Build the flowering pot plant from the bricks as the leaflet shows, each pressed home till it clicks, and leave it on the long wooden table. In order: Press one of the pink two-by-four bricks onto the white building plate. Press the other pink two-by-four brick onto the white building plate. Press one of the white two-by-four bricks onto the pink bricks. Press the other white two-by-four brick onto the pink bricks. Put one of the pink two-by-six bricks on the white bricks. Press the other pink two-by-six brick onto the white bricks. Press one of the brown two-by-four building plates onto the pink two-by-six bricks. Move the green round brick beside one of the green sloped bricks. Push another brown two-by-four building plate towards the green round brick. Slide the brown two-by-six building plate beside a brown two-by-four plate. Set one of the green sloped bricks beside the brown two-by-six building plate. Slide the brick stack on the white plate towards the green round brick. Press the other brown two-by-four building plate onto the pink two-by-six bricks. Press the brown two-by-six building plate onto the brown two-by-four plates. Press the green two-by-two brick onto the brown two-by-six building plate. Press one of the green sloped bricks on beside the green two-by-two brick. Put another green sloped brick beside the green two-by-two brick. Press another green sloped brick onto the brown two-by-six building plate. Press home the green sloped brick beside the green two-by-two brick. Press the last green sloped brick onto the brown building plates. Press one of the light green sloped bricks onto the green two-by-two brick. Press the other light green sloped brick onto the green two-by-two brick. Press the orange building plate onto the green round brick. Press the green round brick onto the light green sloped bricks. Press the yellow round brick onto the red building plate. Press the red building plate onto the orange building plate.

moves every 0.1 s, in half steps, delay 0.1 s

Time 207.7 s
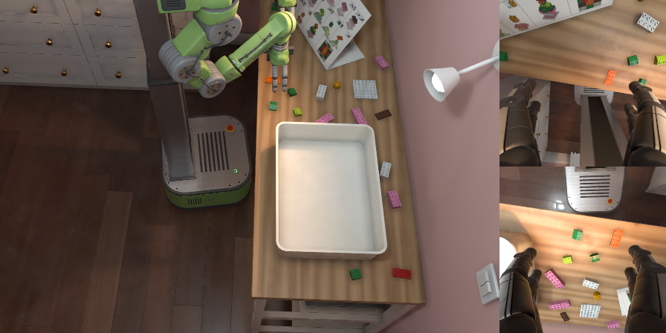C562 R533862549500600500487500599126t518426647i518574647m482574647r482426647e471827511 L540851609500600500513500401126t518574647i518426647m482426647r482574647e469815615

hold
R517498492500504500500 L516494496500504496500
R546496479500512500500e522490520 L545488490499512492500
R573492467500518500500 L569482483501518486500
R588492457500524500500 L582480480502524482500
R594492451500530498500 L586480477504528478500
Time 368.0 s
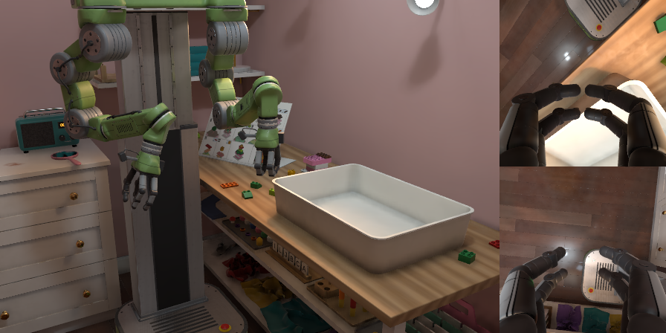C518 R414629571470593478441500581047t518469647i518532647m482532647r482468647e365580620 L510616591501600500530500595005t518510631i518489630m482490631r482510631e480582653

L443510599501526503500
L449520593501522503500
L455530583504520502500
L469538558504514502500
L483538532502506501500
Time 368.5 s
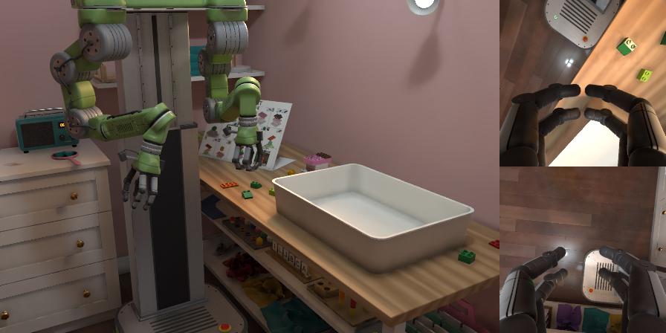C518 R414629571470593478441500581047t518469647i518532647m482532647r482468647e365580620 L496621615501600499550500587005t518510631i518489630m482490631r482510631e468583680

L492526512502502501500
hold
Le495476506
hold
hold
hold
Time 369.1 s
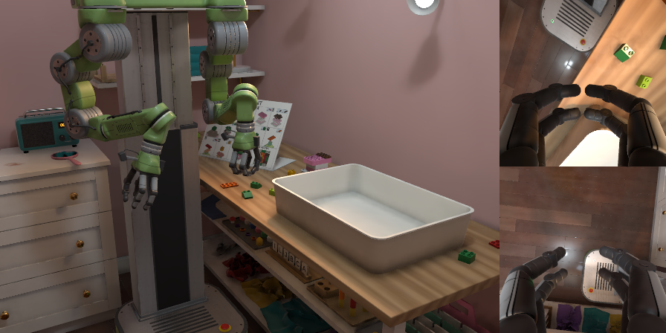C518 R414629571470593478441500581047t518469647i518532647m482532647r482468647e365580620 L494625617500600500551500586005t518510631i518489630m482490631r482510631e467585685

R501500498 L502502501
hold
R501500498
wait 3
B500500503
B499500509
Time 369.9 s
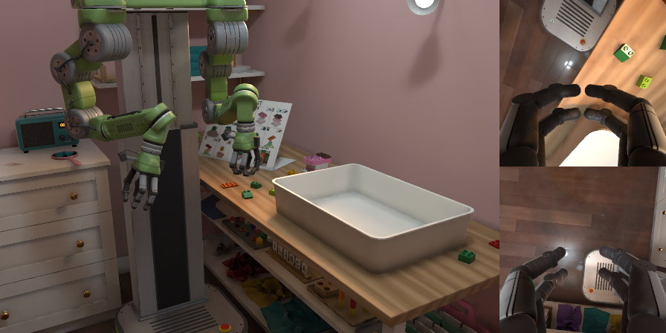C518 R414629570470593478441500581047t518469647i518532647m482532647r482468647e366580620 L495626617500600500551500586005t518510631i518489630m482490631r482510631e466585685

B498499517
R500500500 B497499524
B497499530
B496499536
B495498542
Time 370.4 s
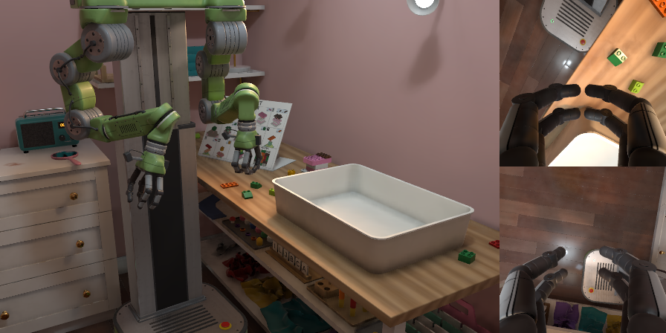C518 R420629570472593476435500576047t518469647i518532647m482532647r482468647e367580615 L496626624500600500544500590005t518510631i518489630m482490631r482510631e461585690

B494498548
B494498554
B493498560
B492498565
B492497568
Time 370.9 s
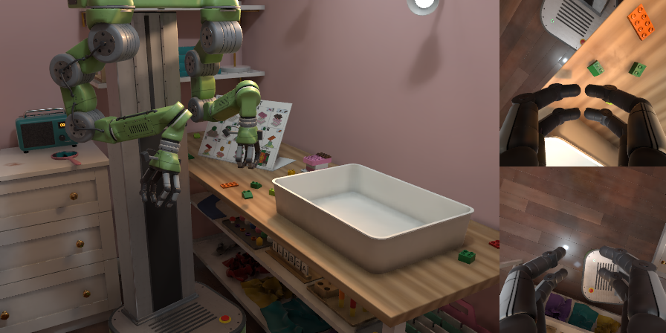C518 R431629572477593471423500563047t518469647i518532647m482532647r482468647e371580608 L496626638500600500528500596005t518510631i518489630m482490631r482510631e452585697

B492497572
B491497576
B491497579
B490496582
B490496583
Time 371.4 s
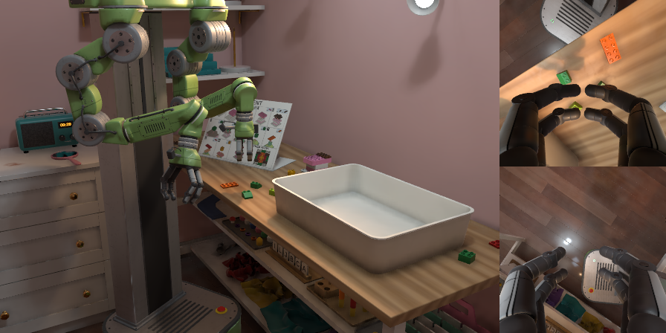C518 R447629579485593466408500540047t518469647i518532647m482532647r482468647e380580597 L492626660500600500501500600005t518510631i518489630m482490631r482510631e433585705

B490497585
B491497585
B490496586
B490496585
B490497585
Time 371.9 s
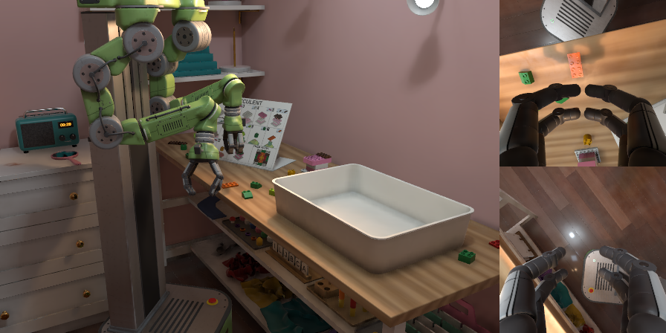C518 R462629592497593463400500509047t518469647i518532647m482532647r482468647e393580588 L480626683500600500469500595005t518510631i518489630m482490631r482510631e410585707

B491497583
B491496581
B491497578
B491497576
B491497572
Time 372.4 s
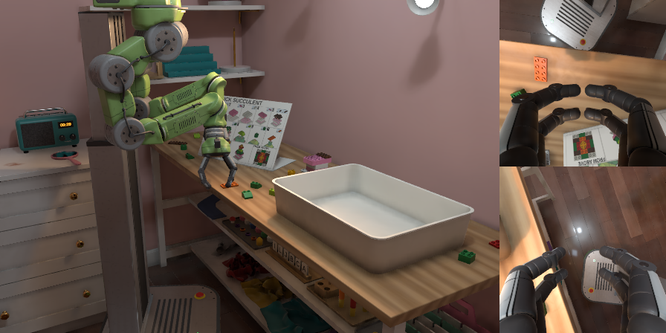C518 R473629609508593464402500478047t518469647i518532647m482532647r482468647e408580584 L462626701500600500442500581005t518510631i518489630m482490631r482510631e388585702

B492497568
B493498564
B493498559
B493498553
B494498547
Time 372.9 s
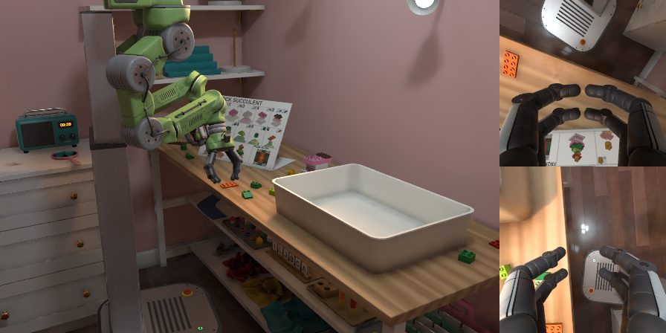C518 R477629624517593467411500455047t518469647i518532647m482532647r482468647e421580584 L444626711500600500423500564005t518510631i518489630m482490631r482510631e372585694

B495498541
B496499535
B497499529
B498499523
B498499516
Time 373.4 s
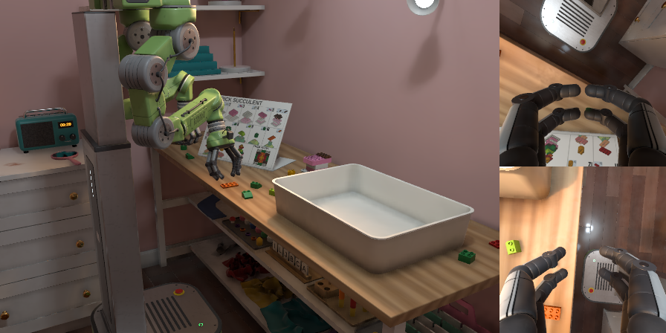C518 R478629633521593470418500442047t518469647i518532647m482532647r482468647e428580585 L432626714500600500415500552005t518510631i518489630m482490631r482510631e364585687

B499500508
hold
hold
B500500500
B500500503
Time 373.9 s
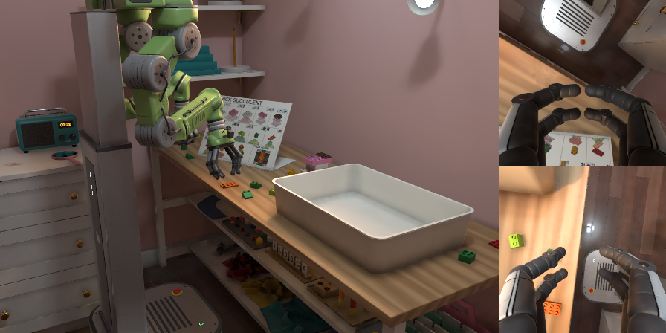C518 R478629635522593471420500440047t518469647i518532647m482532647r482468647e429580586 L430626715500600500413500550005t518510631i518489630m482490631r482510631e362585685

B501500509
B502499516
B503499523
B504499530
B505499537
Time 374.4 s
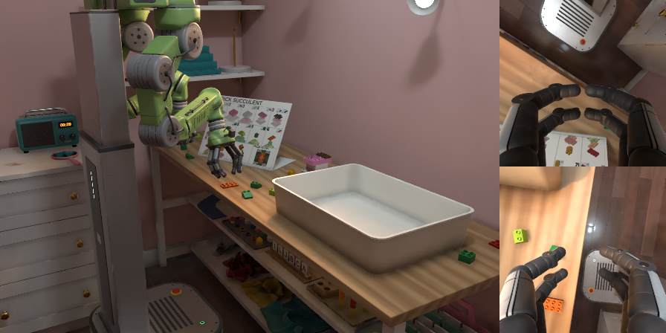C518 R479629640524593472424500435047t518469647i518532647m482532647r482468647e435580588 L427626716500600500411500545005t518510631i518489630m482490631r482510631e361585683

B505499543
B506499549
B507499555
B507498560
B508498565
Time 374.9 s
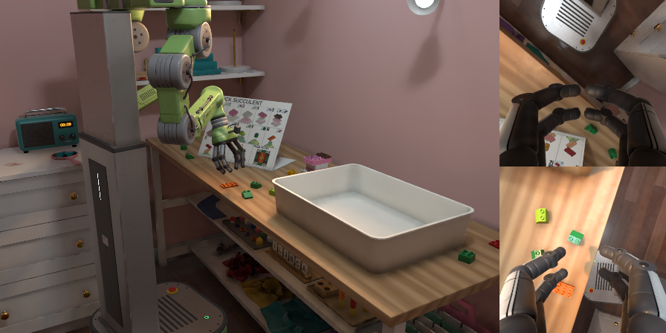C518 R482629653528593476435500424047t518469647i518532647m482532647r482468647e445580594 L418626720500600500405500530005t518510631i518489630m482490631r482510631e359585678

B509498570
B509499574
B509499577
B510498579
B511498582
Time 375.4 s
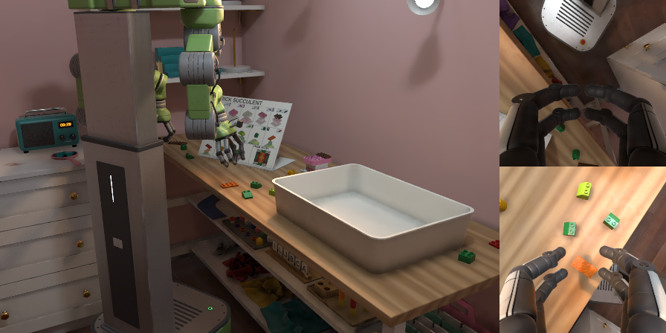C518 R482629676533593484457500410047t518469647i518532647m482532647r482468647e462580609 L403626724500600500400500504005t518510631i518489630m482490631r482510631e356585667

B511498584
B510498585
B510498586
B511499585
B511498585
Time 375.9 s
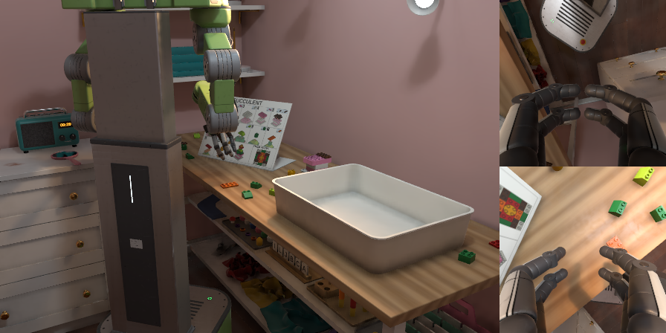C518 R475629702536593495487500401047t518469647i518532647m482532647r482468647e476580632 L384626723500600500404500473005t518510631i518489630m482490631r482510631e358585654

B510498583
B510498582
B510499579
B509498576
B509498573
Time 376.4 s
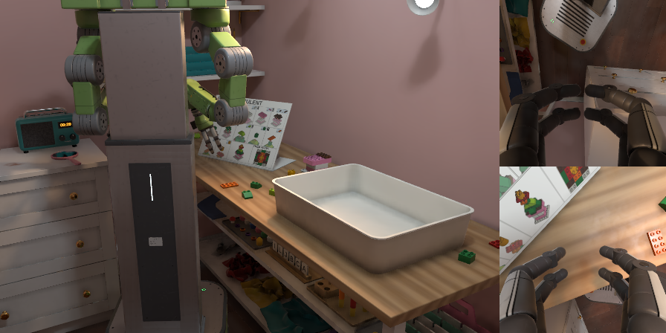C518 R459629724536593507518500402047t518469647i518532647m482532647r482468647e481580658 L367626716500600500416500445005t518510631i518489630m482490631r482510631e362585643

B509498569
B508499564
B507499559
B507499554
B506499548
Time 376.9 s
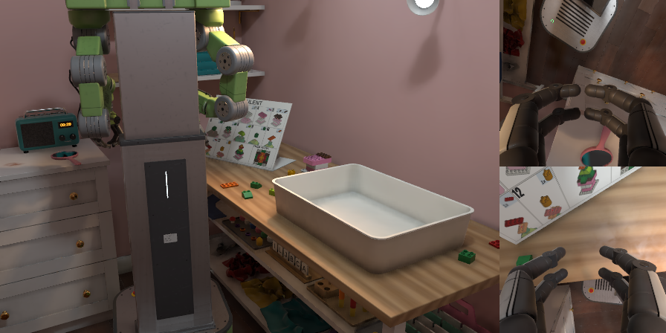C518 R441629738533593516544500410047t518469647i518532647m482532647r482468647e480580682 L354626706500600500434500425005t518510631i518489630m482490631r482510631e370585634

B505499542
B504499536
B504499529
B503499522
B502499515
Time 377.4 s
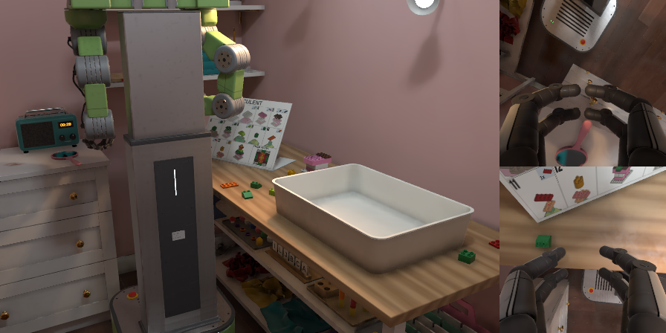C518 R431629743531593520555500416047t518469647i518532647m482532647r482468647e477580691 L348626700500600500445500417005t518510631i518489630m482490631r482510631e373585631

B501500508
hold
hold
hold
R494504532504500495500 L490498517
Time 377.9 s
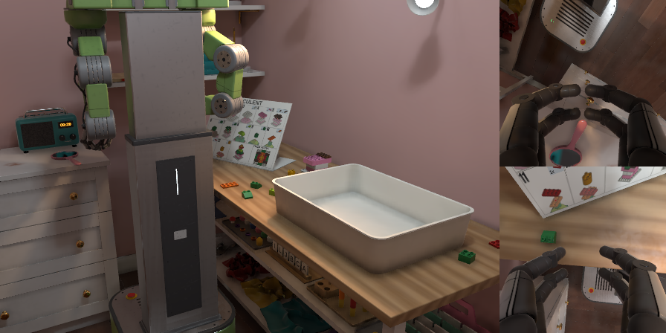C518 R428629744530593521557500418047t518469647i518532647m482532647r482468647e476580694 L347626698500600500447500415005t518510631i518489630m482490631r482510631e374585630

R487510567507500490500 L481498537
R480514587511500485500 L478504543
R478514596514498480500 L479510537
R477512597516498479500 L488506521
R479512594519498478500
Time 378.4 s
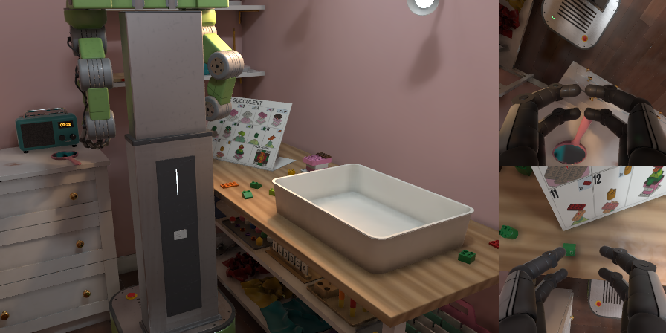C518 R425632761540588527557499418047t518469647i518532647m482532647r482468647e462585699 L343627706500600499447500415005t518510631i518489630m482490631r482510631e371587639

R480514592519498478500
R481514590519498478500
R480516592518498480500 L501500498
R479518594516496479500
R479522594515496481500
